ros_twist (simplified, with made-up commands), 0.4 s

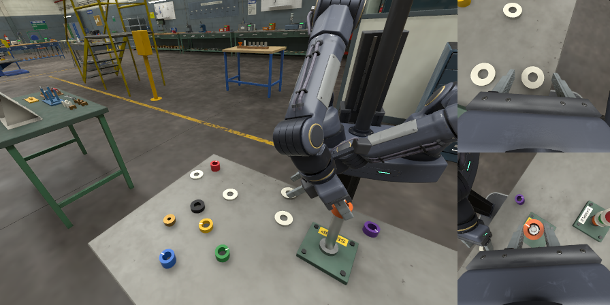R 479 -97 183, -20 51 -84, 93 37 0, 39. L 289 -219 42, 0 -67 -74, -100 0 0, 79. Base. Camera 874 -189 561, -76 -35 -55, -38 92 -6

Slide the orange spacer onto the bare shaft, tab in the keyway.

right_twist: {linear: {x: 0.000, y: 0.000, z: -0.164}, angular: {x: 0.00, y: 0.00, z: 0.00}}
right_gripper: {position: 0.031}
left_twist: {linear: {x: 0.000, y: 0.000, z: 0.000}, angular: {x: 0.00, y: 0.00, z: 0.00}}
left_gripper: {position: 0.079}
cmd_vel: {linear: {x: 0.000, y: 0.000}, angular: {z: 0.000}}
